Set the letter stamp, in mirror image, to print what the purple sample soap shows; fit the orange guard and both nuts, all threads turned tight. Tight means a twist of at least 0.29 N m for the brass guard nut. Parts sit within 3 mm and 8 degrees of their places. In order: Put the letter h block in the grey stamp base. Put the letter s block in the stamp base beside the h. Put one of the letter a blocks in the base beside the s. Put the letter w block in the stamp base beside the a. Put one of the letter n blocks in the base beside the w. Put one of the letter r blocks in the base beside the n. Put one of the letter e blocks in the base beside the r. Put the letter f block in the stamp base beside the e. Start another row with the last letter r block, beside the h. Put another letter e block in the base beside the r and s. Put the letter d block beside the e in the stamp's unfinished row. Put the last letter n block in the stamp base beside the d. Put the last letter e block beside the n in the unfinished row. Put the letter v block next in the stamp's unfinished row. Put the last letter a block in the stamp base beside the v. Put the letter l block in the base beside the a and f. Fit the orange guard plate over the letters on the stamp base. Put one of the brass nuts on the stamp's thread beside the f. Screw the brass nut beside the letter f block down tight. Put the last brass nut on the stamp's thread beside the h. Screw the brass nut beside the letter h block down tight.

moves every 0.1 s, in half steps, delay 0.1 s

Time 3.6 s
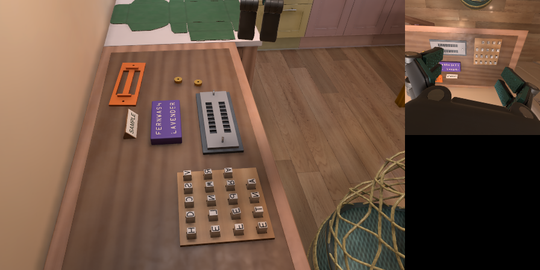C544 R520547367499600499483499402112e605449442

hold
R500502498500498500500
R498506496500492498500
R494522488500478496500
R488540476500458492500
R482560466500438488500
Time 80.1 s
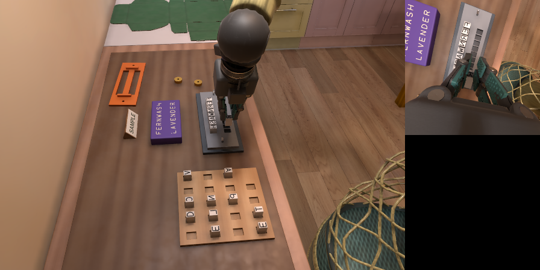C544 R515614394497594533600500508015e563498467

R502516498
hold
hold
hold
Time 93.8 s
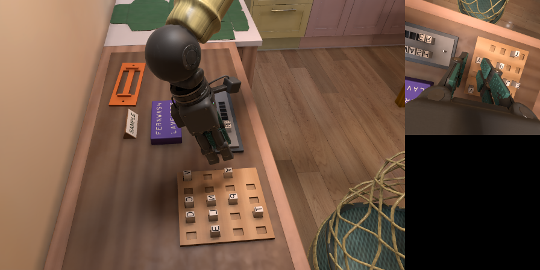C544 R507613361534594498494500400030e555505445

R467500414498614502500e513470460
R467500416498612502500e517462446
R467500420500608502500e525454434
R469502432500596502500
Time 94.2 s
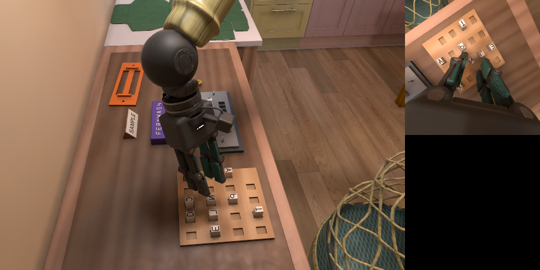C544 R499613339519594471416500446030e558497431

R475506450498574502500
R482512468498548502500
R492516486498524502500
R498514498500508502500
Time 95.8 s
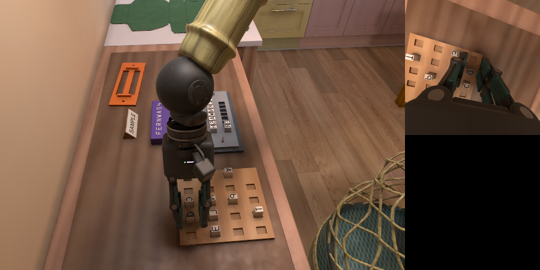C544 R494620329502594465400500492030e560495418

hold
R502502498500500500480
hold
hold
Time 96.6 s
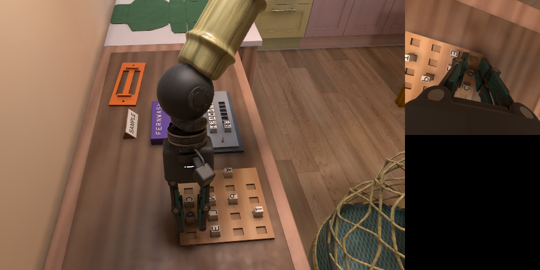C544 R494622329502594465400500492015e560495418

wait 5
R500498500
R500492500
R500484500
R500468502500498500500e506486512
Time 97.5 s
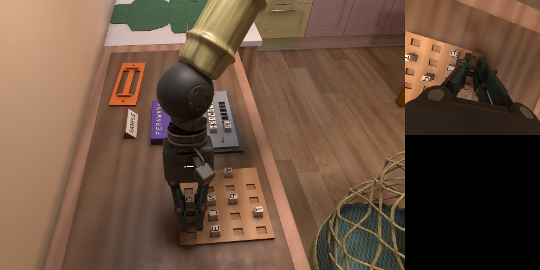C544 R494621329502594465400500492015e560495418

R502454504500496500500e510480518
R506454514500482500500
R514466526500464500500
R521482548500436500500
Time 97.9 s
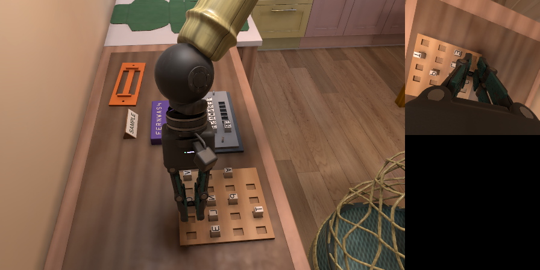C544 R495612331505594466402499483015e561492425

R529494570500412498500e473542586
R531498584500396498500e471552584
R533500590500388498500e477548570
R533502592502386498500e485538554
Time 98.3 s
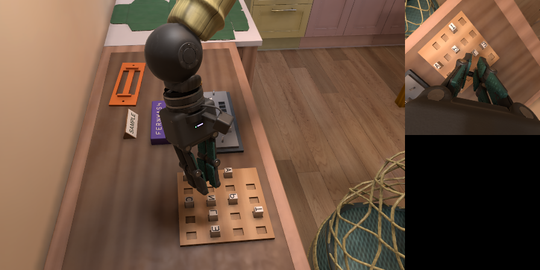C544 R500610344522594473426498433015e557498438

R531500594502386500500e491524542
R529500594502386500500e497512536
R527500594502386500500e503504536
R523500594502386500500e507498538
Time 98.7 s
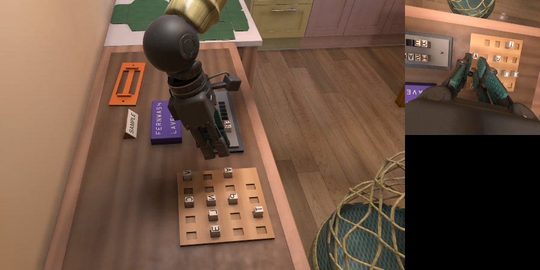C544 R507611364533594498500498400015e556503449

R521500594502386500500e513490542
R519500592502386500500e519484548
R517498590502386500500e525482558
R515498584502392500500e527482564
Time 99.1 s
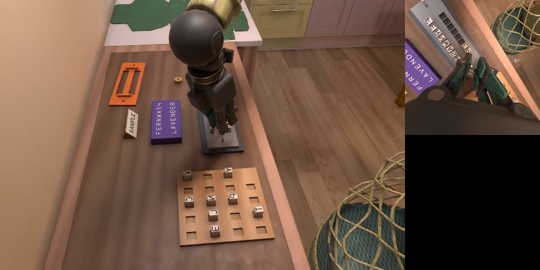C544 R512611387520595526581499442015e560501463

R513500574502402500500e529482566
R509504554502428500500e523490552
R508508534502454500500e515498536
R504518514500476500500
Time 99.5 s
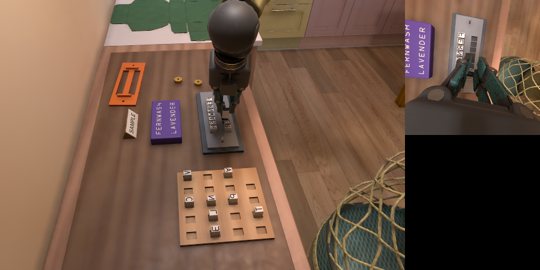C544 R514611401500594533600500501015e565499475

R502526504
R500524500
R500516500
R500508500
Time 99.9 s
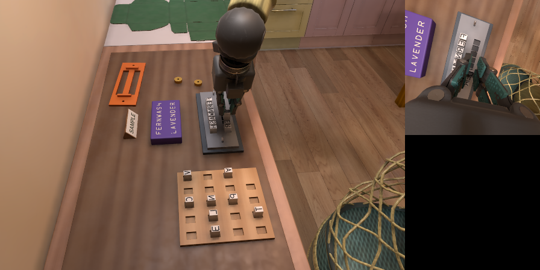C544 R515616402497594533600500508015e564500475

hold
hold
hold
R500500500
R500504500502498500500
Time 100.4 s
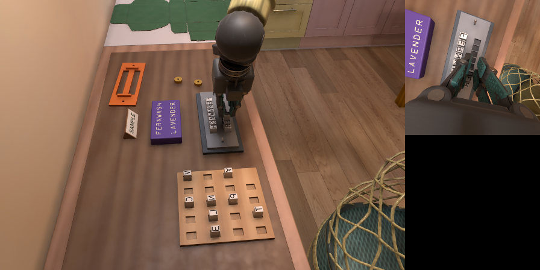C544 R515617402497594533600500507015e564501475

R500510500
R500510498
R500510498
R500510500
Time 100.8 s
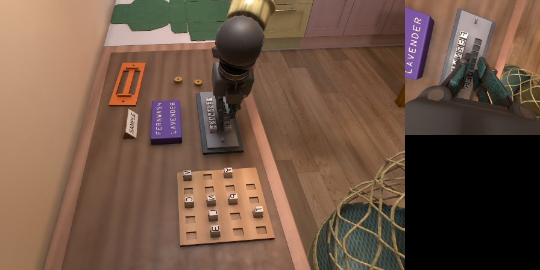C544 R515619402497594534600500508015e563501473

hold
R500502498
hold
hold
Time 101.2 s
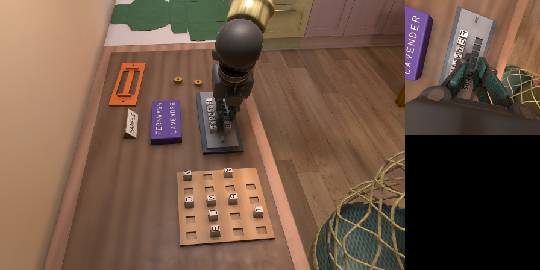C544 R515620402497594534600500508015e563502473

hold
R500500500500500500510
R500500500500500500508e498508506
Re498508506
hold
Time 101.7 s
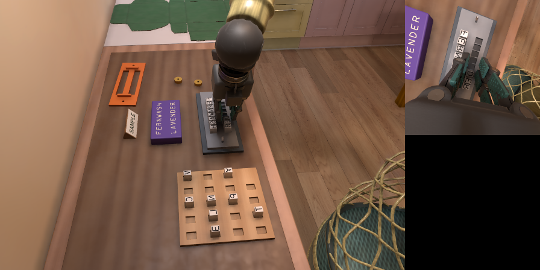C544 R515620402497594534600500508023e563503474

R500496500
R500492500
R500482500
R502470500
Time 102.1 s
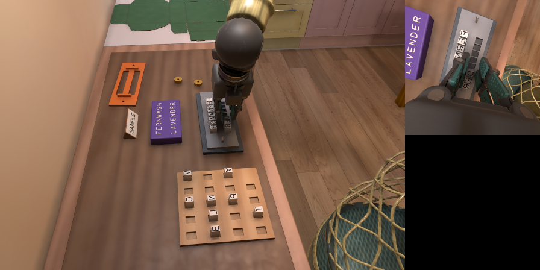C544 R514619402497594534600500508023e563502474

R500468492500500500507
R496478480
R491490460e488502472
R487496434e477510448
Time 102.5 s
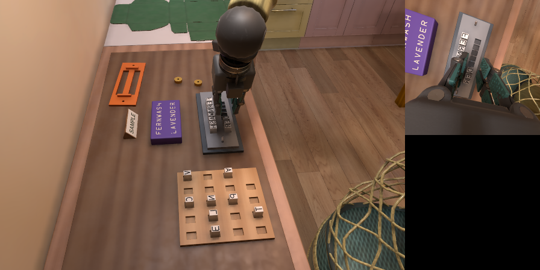C544 R514613400497594534600500508030e564499473

R485500412e471512428
R483500398e469514416
R482500392e471516410
R480500392e475518410
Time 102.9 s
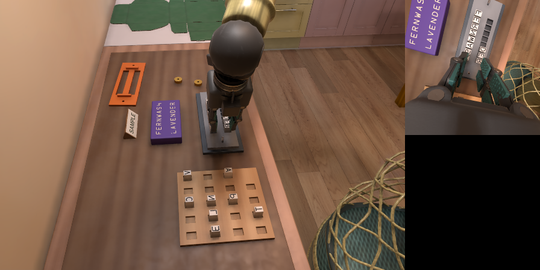C544 R511613383497594534600500508030e558502459

R481500394e477522410
R481500394e481522410
R481502400498500502500e485524416
R485502414e489524426
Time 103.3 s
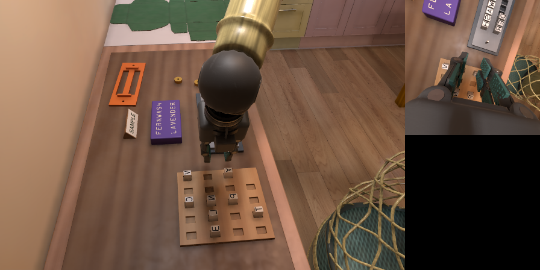C544 R506613357498594534600500508030e553508434

R489506438e493520444
R493514462e494516466
R496518482e494514482
R498514496
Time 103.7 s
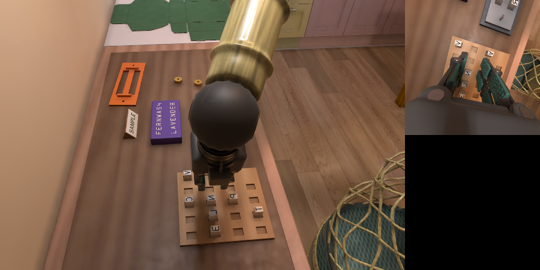C544 R504615345497594534600500508030e551512425

hold
hold
hold
R500504500
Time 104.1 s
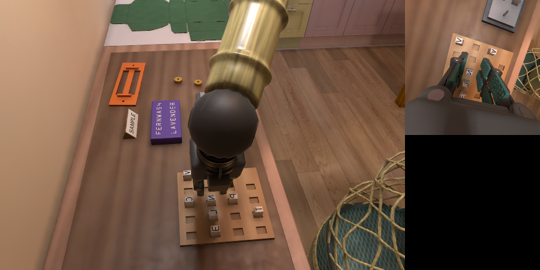C544 R504616345497594533600500508030e551512425

R500508500
R502518500
R502524498
R500522498
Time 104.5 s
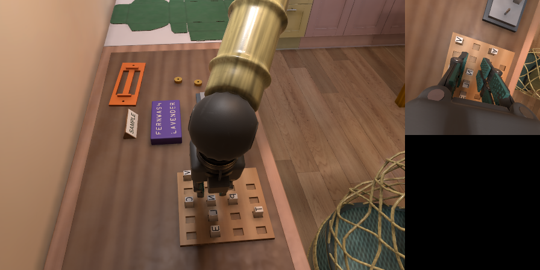C544 R504619345497594533600500508030e550513424

R500514500
R500508500
hold
R500500500
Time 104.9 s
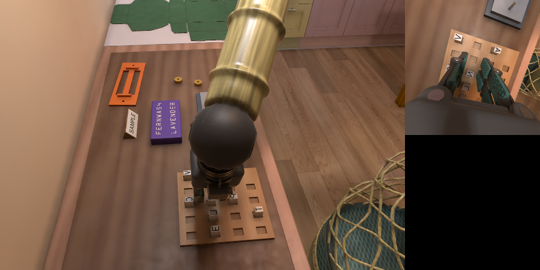C544 R504622345497594533600500508030e550514424

R500498500500500500480
hold
hold
hold
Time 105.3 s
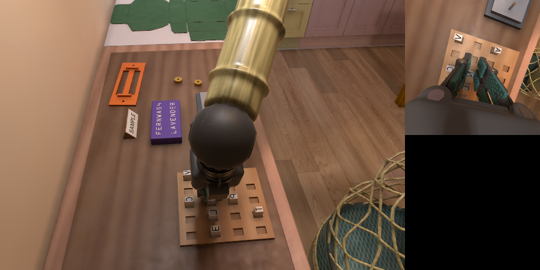C544 R504622345497594533600500508015e550514424

hold
R502494500
R502484500e502496506
R500466500e504488510
R500454504e508478512
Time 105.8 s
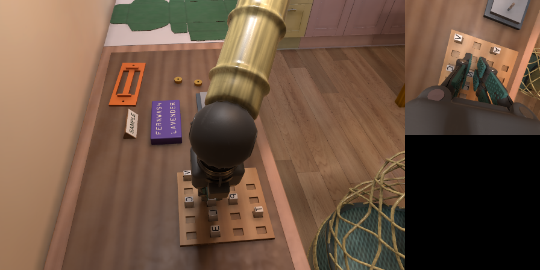C544 R504620345497594533600500508015e551513425

R504454518e510472520
R508464534e512472534
R509480562e511474556
R513494584e511476574
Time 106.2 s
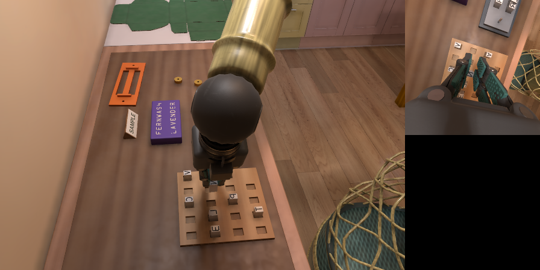C544 R505611348497594533600501508015e552508429

R517498600e513478588
R519500606e519478592
R519500608e523480590
R519498606e525482590
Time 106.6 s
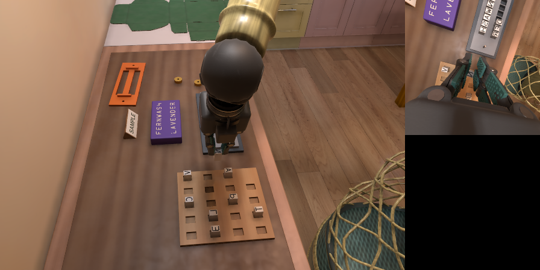C544 R509611372496594533600501508015e557502452

R519498606e527486588
R519500604e531486586
R517500598e533488580
R515500586e529492568
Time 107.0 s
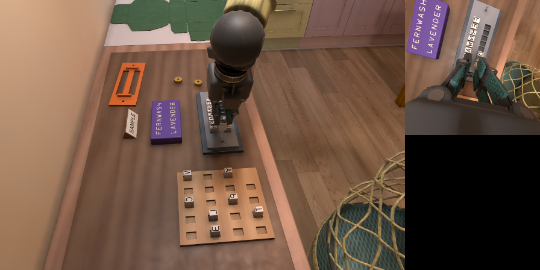C544 R512611394497594533600501508015e564499471

R511504560e519498548
R505510536
R502520514
R500528502
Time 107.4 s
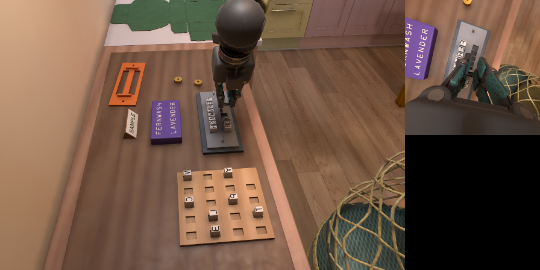C544 R514612406497594533600500508015e566499478

R500524500
R500514500
hold
hold
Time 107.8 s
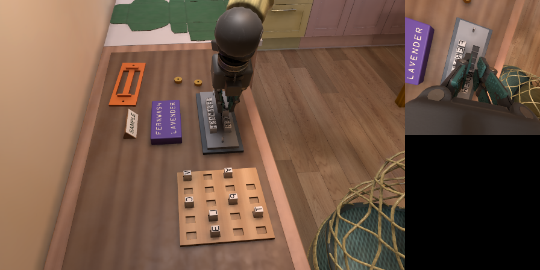C544 R514617406497594533600500508015e565501478

hold
hold
R500500500500502500500
R500504498
R500508498
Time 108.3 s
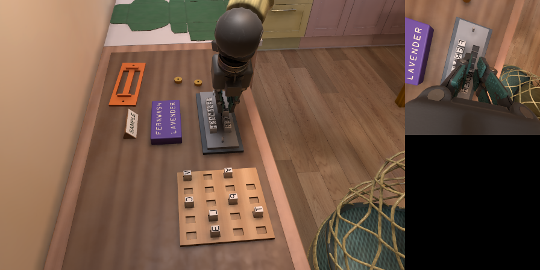C544 R514617406497594533600500507015e565501477

R500510498e496510502
R500508500
R500508500
R500508500
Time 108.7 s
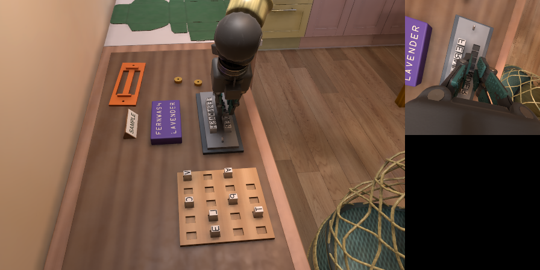C544 R514619406497594533600500507015e564502477

hold
hold
R500500498
hold
hold
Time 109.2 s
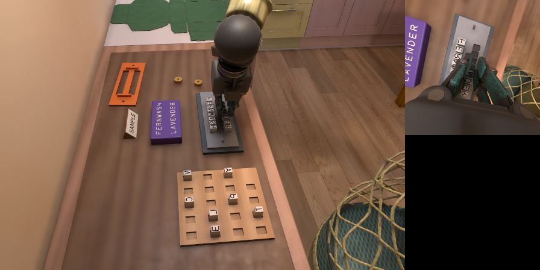C544 R514620406497594533600500507015e564503477

hold
R500500500500500500510
R500500500500500500508
hold
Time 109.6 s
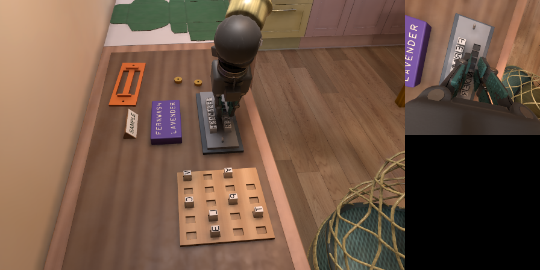C544 R514620406497594533600500507024e564503477

hold
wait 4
R502496500
R502490500
R500482498
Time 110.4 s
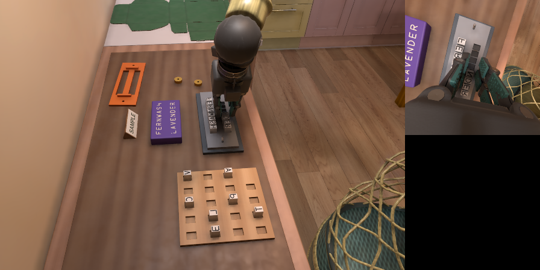C544 R514620406497594533600500507023e564503477

R500470498
R500468494500508500507e506490500
R500478484500520500500
R501490464500542500500
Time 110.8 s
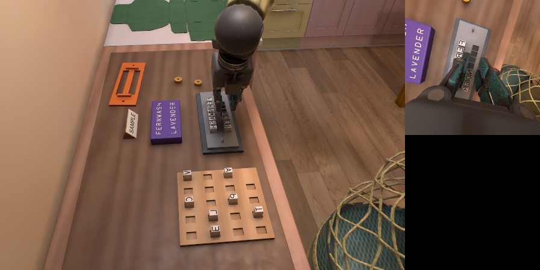C544 R515614405498594533600501503028e565500477

R501496438500570498500e473508440
R501498416500590498500e467516430
R499502402500604500500e469518426
R497500396500610500500e473516428
